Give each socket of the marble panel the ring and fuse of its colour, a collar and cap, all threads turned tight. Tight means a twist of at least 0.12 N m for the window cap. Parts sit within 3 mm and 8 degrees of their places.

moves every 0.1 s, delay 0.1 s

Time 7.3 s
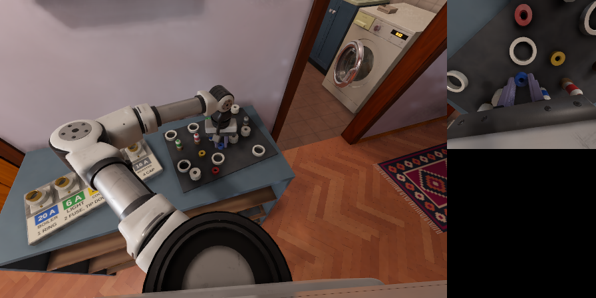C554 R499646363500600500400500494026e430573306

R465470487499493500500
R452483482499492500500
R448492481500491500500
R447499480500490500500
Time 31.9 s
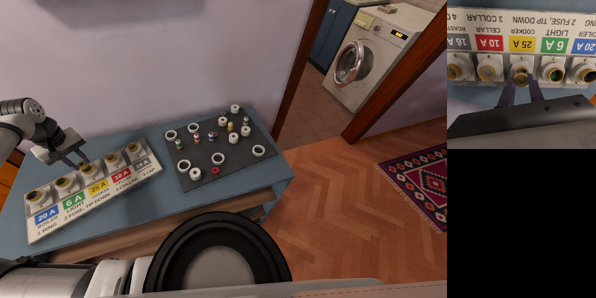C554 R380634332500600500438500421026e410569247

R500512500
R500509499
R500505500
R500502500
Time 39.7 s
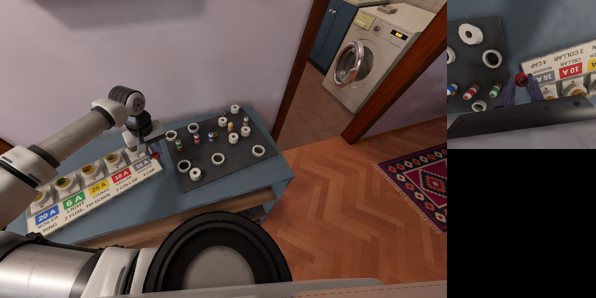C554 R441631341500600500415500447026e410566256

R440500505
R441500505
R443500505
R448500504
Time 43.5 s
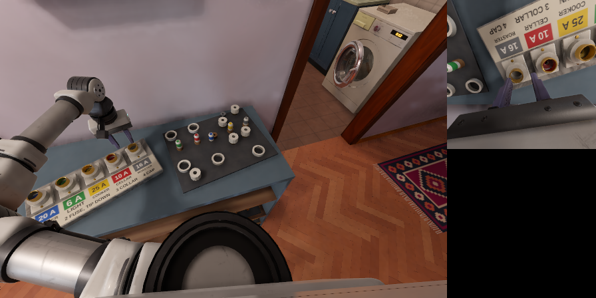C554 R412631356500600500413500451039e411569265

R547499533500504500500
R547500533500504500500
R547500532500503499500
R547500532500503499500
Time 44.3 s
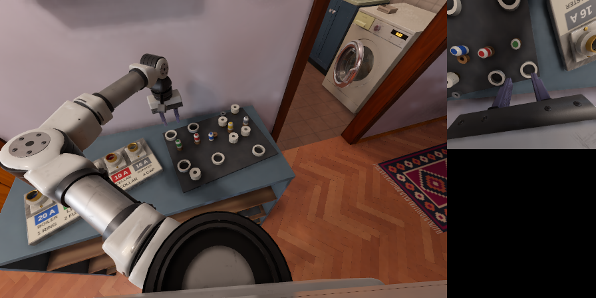C554 R452631382500600500408500461039e423568297

R547500532500504500500
R548500532500504500500
R547500532501504500500
R547501532501504500500
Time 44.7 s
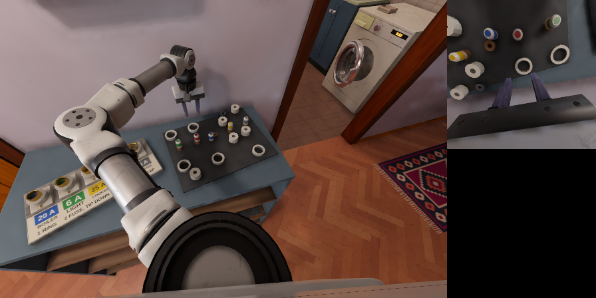C554 R469631394500600499406500466039e436569313

R547502533501504500500
R546503532500503500500
R540506527500503500500
R532509522501503500500
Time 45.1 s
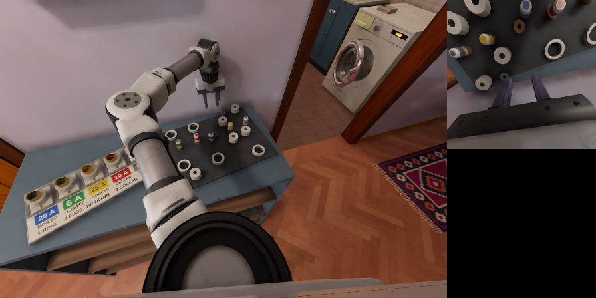C554 R491631409500600499404500471039e453570327

R521510515
R513509509501501500500
R505506504
hold
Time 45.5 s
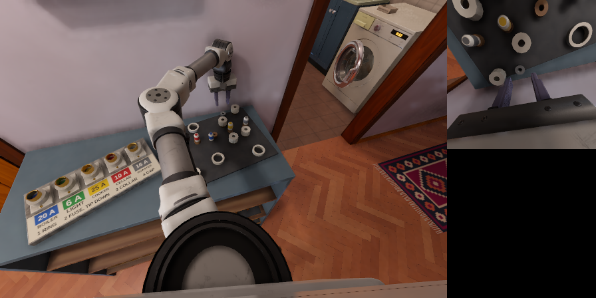C554 R501635415500600500403500474039e465573332

hold
hold
hold
hold
R500506501
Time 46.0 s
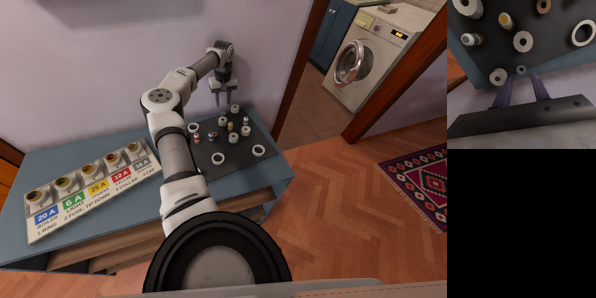C554 R502636416500600500403500474039e465573333

R500514500
R501523500
R500527500
R500525500
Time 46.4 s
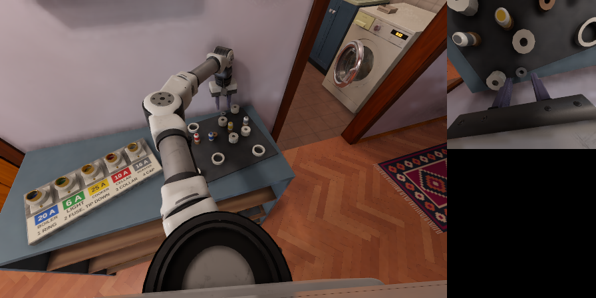C554 R502642416500600500403500474039e465576333

R500520500
R501515499
R500511500
R500507500
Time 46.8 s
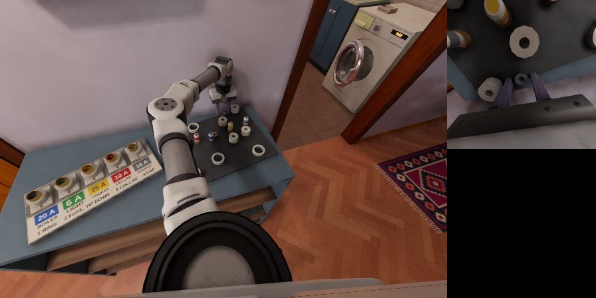C554 R502650416500600500403500474039e466580333

hold
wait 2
R500500500500500500479
hold
hold
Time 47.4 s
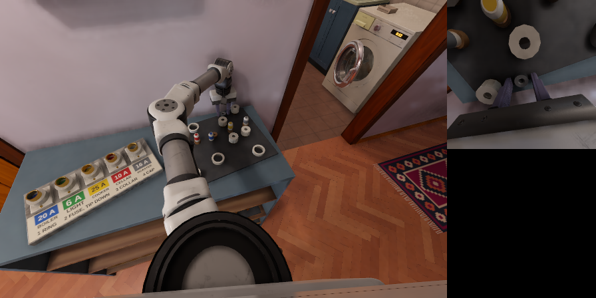C554 R502651416500600500403500474039e466581333

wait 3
R500500500500500500492
hold
hold
R500491500
R500481500
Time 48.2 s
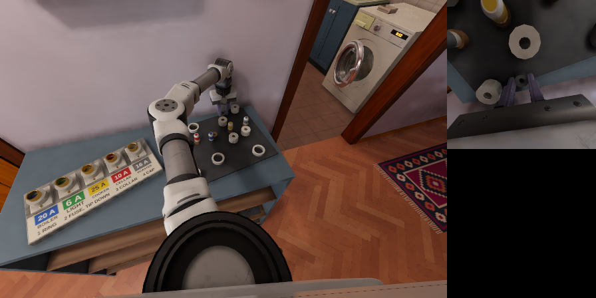C554 R502651416500600500403500474026e466581333

R498466499
R494457496
R480459487
R466470477499499500500
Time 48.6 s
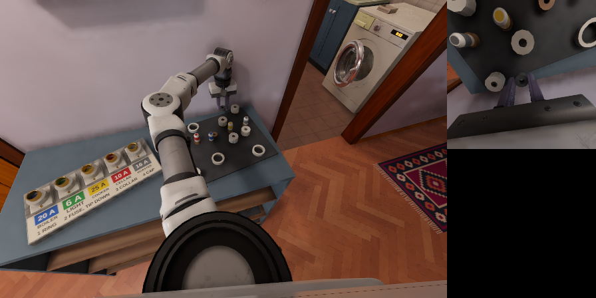C554 R501642415500600500403500474026e464575332

R456483471
R453492469499498500500
R452498467
R451500467499498500500
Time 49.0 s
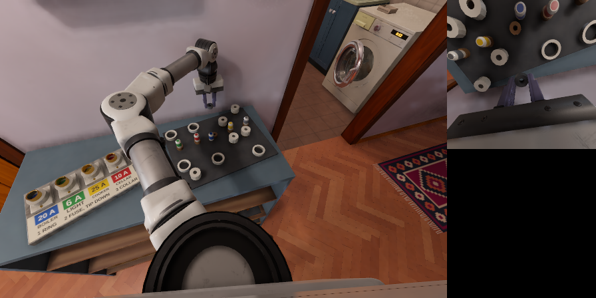C554 R485631404500600500404500473026e447569322

R451501467
R452501468500498500500
R452500468
R451500468499498500500
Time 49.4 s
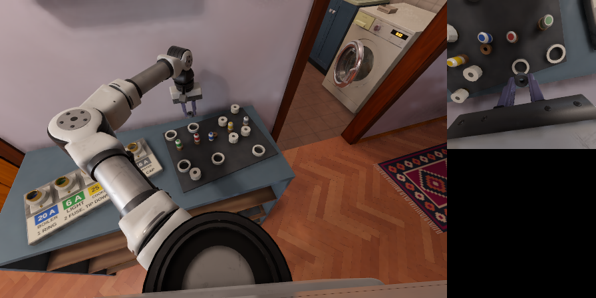C554 R467631393500600500404500471026e431568307

R451500467
R452500467500499500500
R452500468500498500500
R452500468
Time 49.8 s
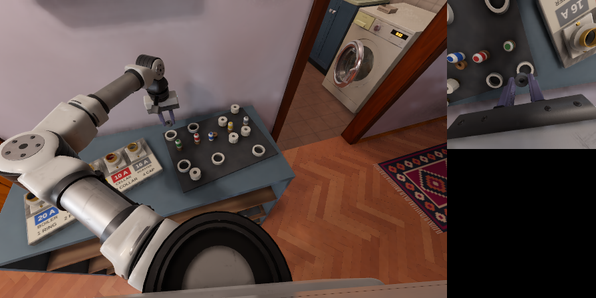C554 R444631378500600500405500469026e420568290

R452500468
R453499469500499500500
R458499472500498500500
R465500477
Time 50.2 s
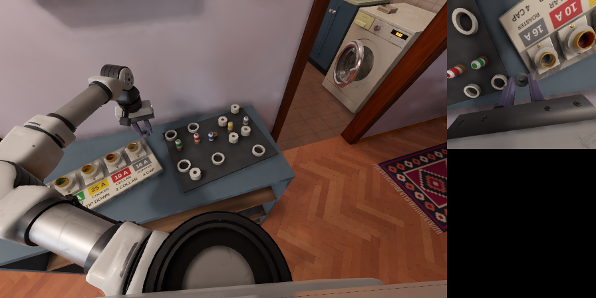C554 R424631365500600500406500467026e413567275

R475500483
R484500489500499500500
R492500495
hold
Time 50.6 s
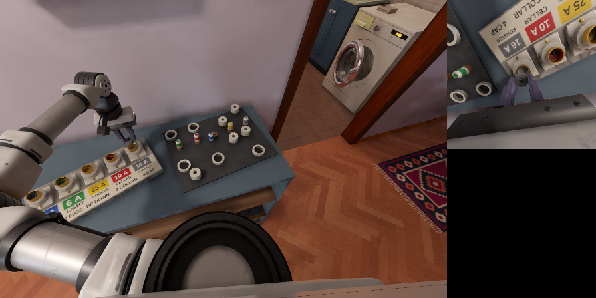C554 R414630358500600500406500466026e411567266

hold
hold
R501505500
R501511500e499510500
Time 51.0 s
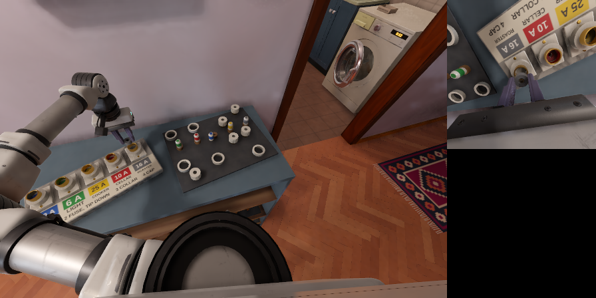C554 R412631357500600500406500465026e411567266

R501515501
R500515501
R500512500
R500509499
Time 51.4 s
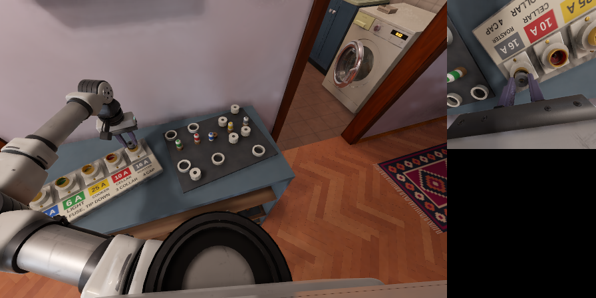C554 R413637357500600500406500465026e411571266

R500505500
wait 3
R500500500500500500513
hold
hold
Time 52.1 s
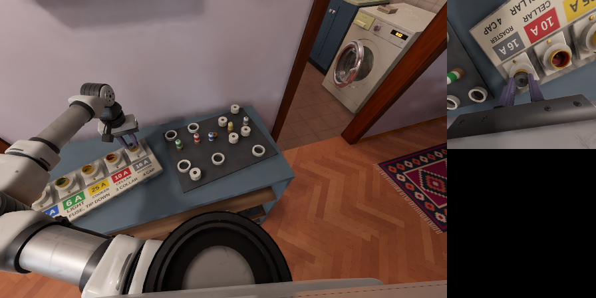C554 R413638357500600500406500465026e411573267

hold
hold
hold
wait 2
R502493500500500500494
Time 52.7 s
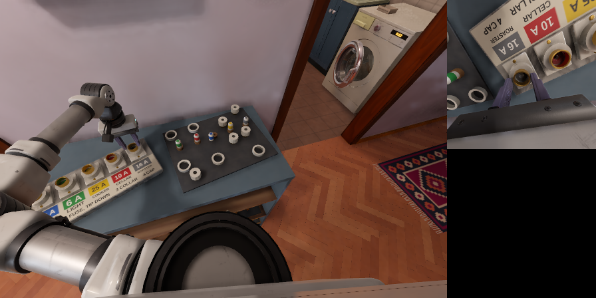C554 R413638357500600500406500465039e411573267

R507485502
R521482505
R536485509
R548490512
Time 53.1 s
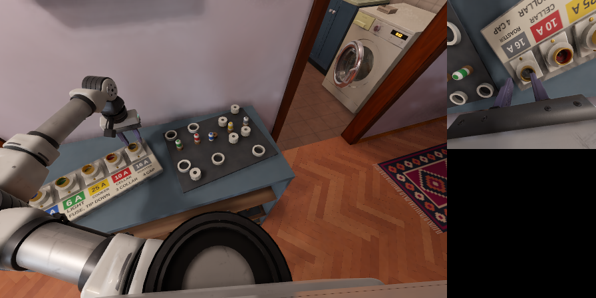C554 R418633358500600500406500465033e411570267

R553495513
R555499513
R555500514
R555500514
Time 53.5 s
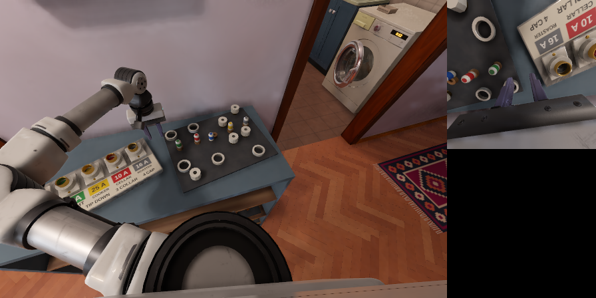C554 R440631364500600500406500465033e414568275

R555500513
R555500513
R554500514
R554501514
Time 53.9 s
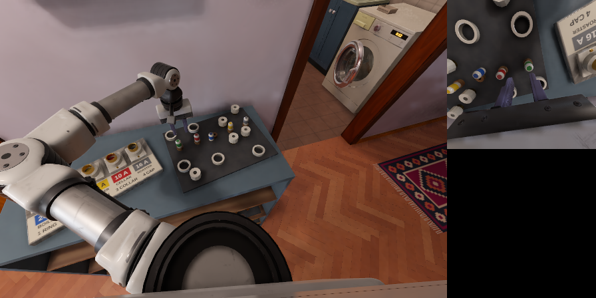C554 R463631369500600500406500465033e418567288

R552503513
R546505511
R538507509500500500500
R526508506
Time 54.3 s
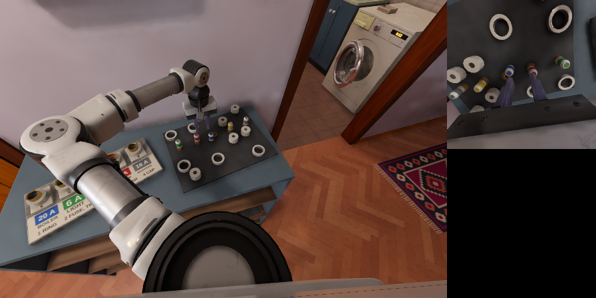C554 R481632373500600500406500465033e426567301

R515508504
R506505502
hold
hold
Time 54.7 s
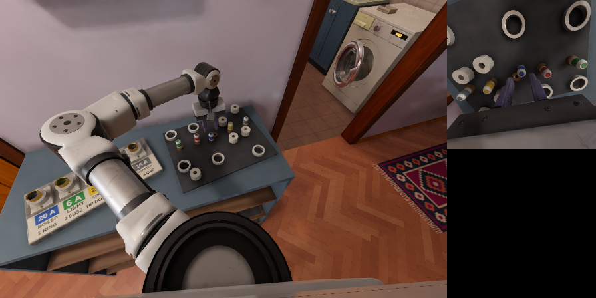C554 R489635375500600500406500465033e430569306

hold
R500507499
R500513498
R499517498
R499516500
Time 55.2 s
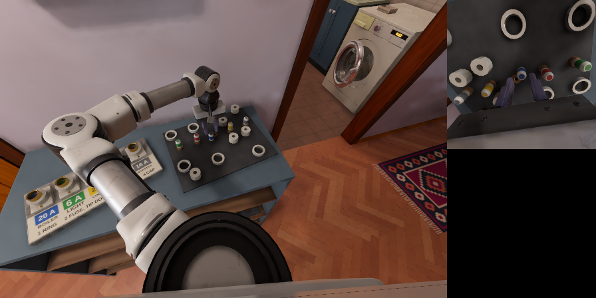C554 R489638375500600500406500465033e430570306

R500516500
R501513500
R500508500
hold
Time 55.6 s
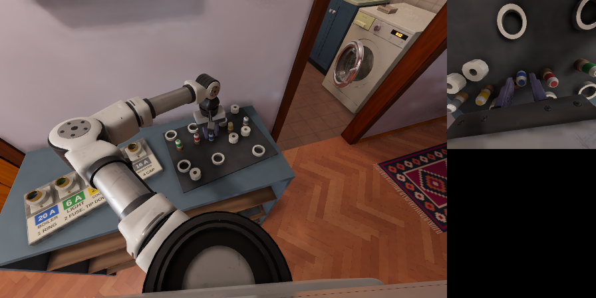C554 R489644375500600500406500465033e430573307

hold
hold
R500500500500500500479
hold
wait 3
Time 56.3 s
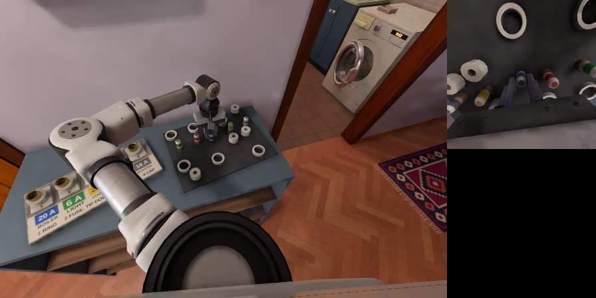C554 R489645375500600500406500465024e430573307

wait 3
R500491500
R500480500
R499465500500499500500
R496456498500498500500
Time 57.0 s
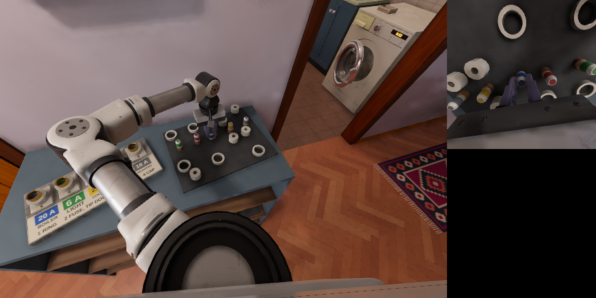C554 R489641375500600500406500465020e430571306

R480460490500496500500
R463472482500495500500e479488468
R450485477499493500500e474495459
R448493475499492500500e476499458
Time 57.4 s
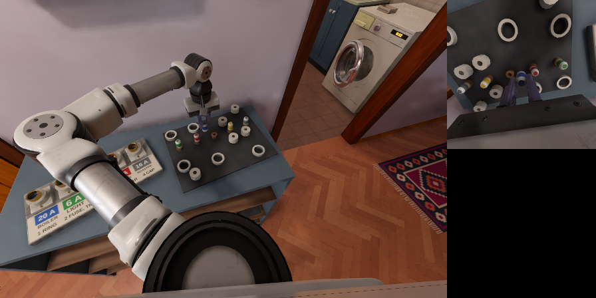C554 R481626371500600500408500460020e425564299

R447499474499491500500
R447500474500492500500
R446500475500492500500
R447500474500491500500
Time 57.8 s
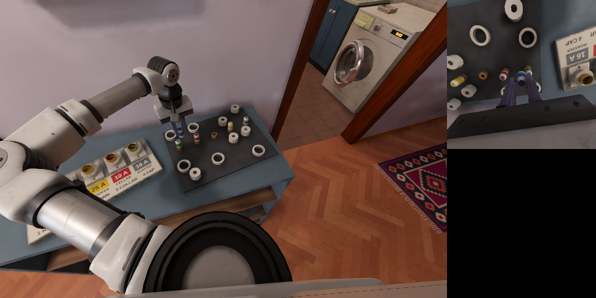C554 R459624361500600500414500450020e416564281

R447500474500491500500
R447500474500491501500
R446500475499491501500
R446500475499492500500
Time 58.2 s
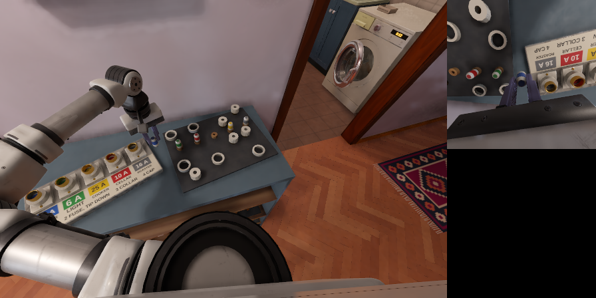C554 R440624352501600500419501441020e411564263

R446500475500492500500
R447500474500491500500
R447500474500491500500
R447500475500492500500
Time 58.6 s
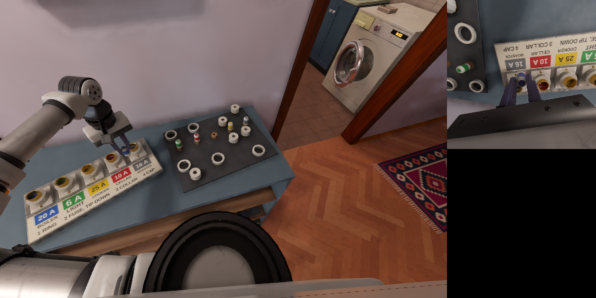C554 R415624340500600500429500430020e410564249

R447500475500492501500
R447500475500491501500
R447500474500491501500
R446500474500491500500
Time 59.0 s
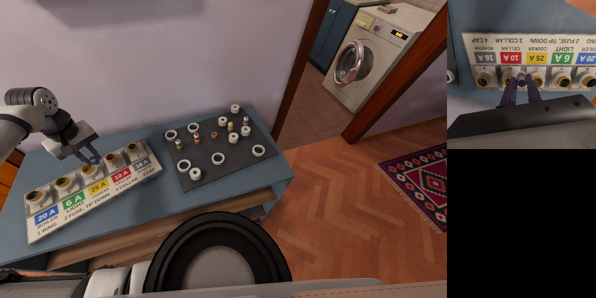C554 R393624330500600500438500422020e410565241

R447500474500492500500
R447500475500492501500
R447500475500491501500
R448499476500491501500
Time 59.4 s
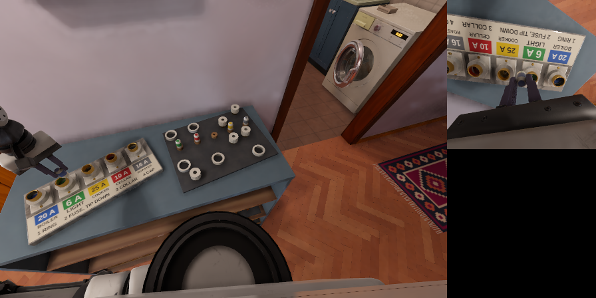C554 R371624319501600500447500415020e411566238

R454499478500492501500
R461499482500494501500
R472500487499496500500
R482500492499497500500
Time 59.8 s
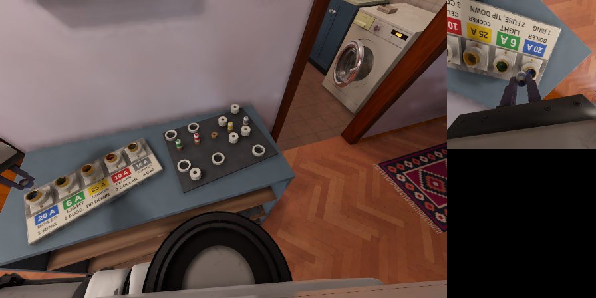C554 R351624310500600500458500409020e410567241

R491500496
hold
hold
hold
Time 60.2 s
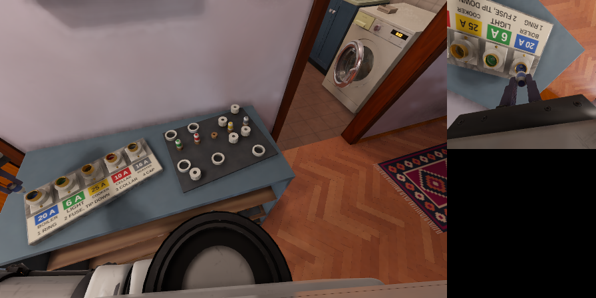C554 R346624308500600499460500408020e410568244

R500507500
R501515500
R501523500501500500500
R500524501
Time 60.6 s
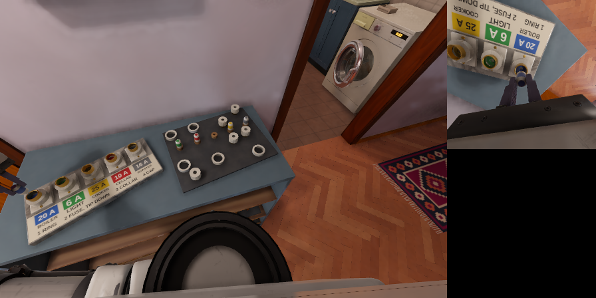C554 R346628308500600499460500408020e410569243

R500520500
R500515500
R500512500
R500510500
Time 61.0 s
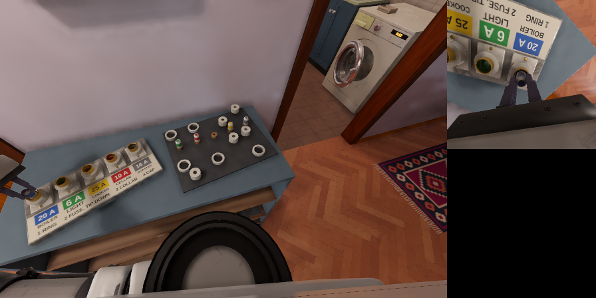C554 R346635308500600500460500408020e410573243

R500506500
hold
hold
R500500500500500500513
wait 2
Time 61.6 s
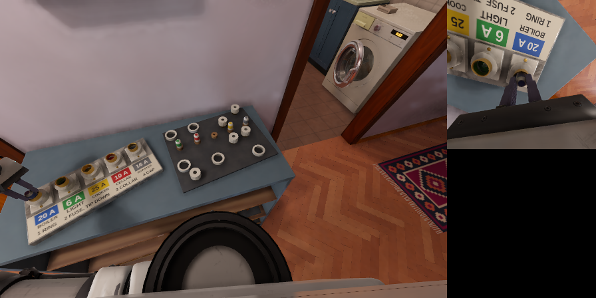C554 R346638308500600500460500408020e409575243

hold
hold
hold
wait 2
R500492500
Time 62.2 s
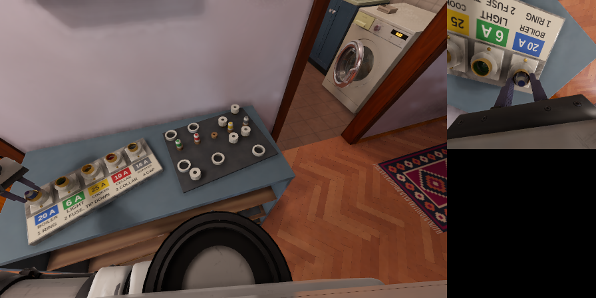C554 R346638308500600500460500408033e410575243

R502483502
R512474507
R525473513
R538480520
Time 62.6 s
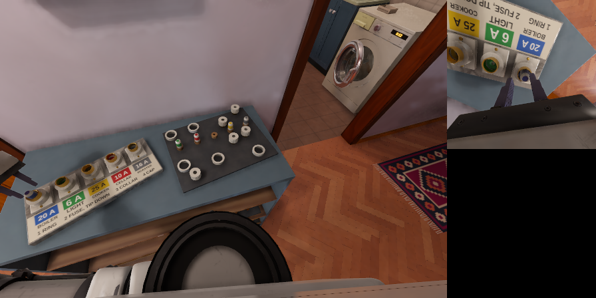C554 R348632309500600500460500408033e410571242

R546490524
R551497527
R551500527500500500500
R551500527
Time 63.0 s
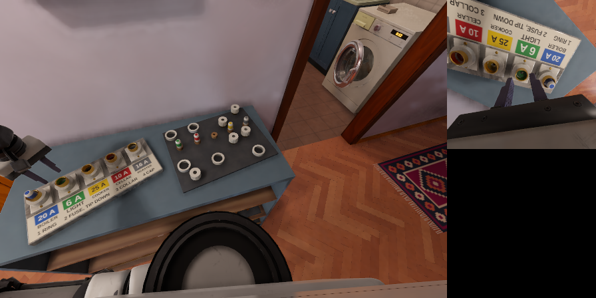C554 R369626319500600500460500408033e410567239

R551500527
R551500527
R551501528
R551501528
